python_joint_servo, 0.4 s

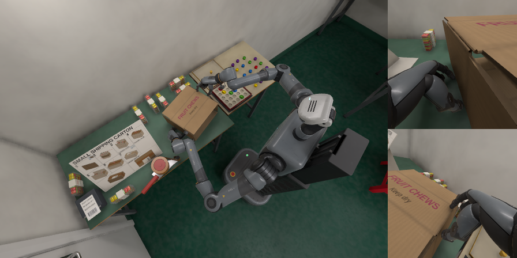R joints 59 52 -53 110 50 -58 61, 637 -23 963, 8 31 -95, 96 25 16, 38, tips 17 9 124, 27 84 125, 6 44 75, -13 40 67. L joints 16 62 -24 106 62 -46 52, 614 266 815, 4 -56 -83, -99 -16 6, 38, tips 18 -10 124, 27 -85 125, 6 -44 75, -13 -40 67. Torso joints 564. Base. Camera 208 538 1968, 27 -29 -92, -76 -65 -2
right.servo_j([1.027, 0.905, -0.925, 1.921, 0.869, -1.020, 1.069])
right.gripper.move(0.038)
right.move_thumb(0.017, 0.009, 0.124)
right.move_index(0.027, 0.084, 0.125)
right.move_middle(0.006, 0.044, 0.075)
right.move_ring(-0.013, 0.040, 0.067)
left.servo_j([0.286, 1.076, -0.417, 1.848, 1.091, -0.800, 0.906])
left.gripper.move(0.038)
left.move_thumb(0.018, -0.010, 0.124)
left.move_index(0.027, -0.085, 0.125)
left.move_middle(0.006, -0.044, 0.075)
left.move_ring(-0.013, -0.040, 0.067)
torso.move(0.564)
base.move(0.000, 0.000, 0.000)

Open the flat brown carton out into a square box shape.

right.servo_j([1.029, 0.901, -0.929, 1.916, 0.876, -1.025, 1.064])
right.move_thumb(0.017, 0.010, 0.124)
right.move_index(0.027, 0.082, 0.125)
right.move_ring(-0.013, 0.040, 0.066)
left.servo_j([0.149, 1.189, -0.238, 2.013, 1.077, -0.723, 0.928])
left.gripper.move(0.030)
left.move_thumb(0.017, -0.015, 0.124)
left.move_index(0.027, -0.078, 0.125)
